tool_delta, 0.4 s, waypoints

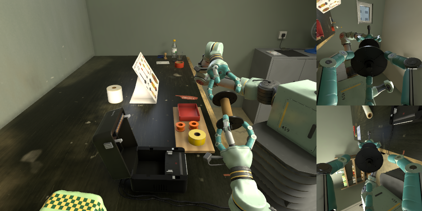R 247 307 686, -5 42 -91, 52 79 34, 100, tips 0 -58 146, 50 29 147, -50 29 147. L 240 375 537, 4 -42 91, -52 -78 -34, 80, tips 0 48 146, 42 -24 146, -42 -24 146. Base. Camera 1456, -1 48 88, 100 1 0

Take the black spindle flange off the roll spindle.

R499499543500500500501t500500500i500500500m500500500 L500500500500500500485t500470492i460521485m540521485 B500500500
